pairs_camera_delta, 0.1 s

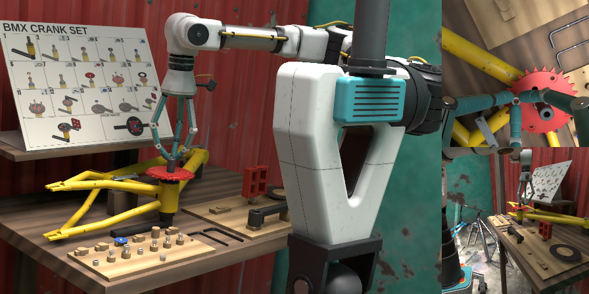R -113 20 1566, -10 97 22, -13 20 -97, 8, tips 0 -9 199, 9 6 199, -10 6 199. Base. Camera 531, 11 -97 -22

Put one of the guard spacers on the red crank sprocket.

position x=-2 y=+7 z=+2 rotation rx=+0.1 ry=+0.0 rz=+0.1 grip=-8 thumb thumb_x=+0 thumb_y=+3 thumb_z=-1 index index_x=-6 index_y=-3 index_z=-2 middle middle_x=+5 middle_y=-3 middle_z=-2 | base forward=+0 left=+0 turn_left=+0.0
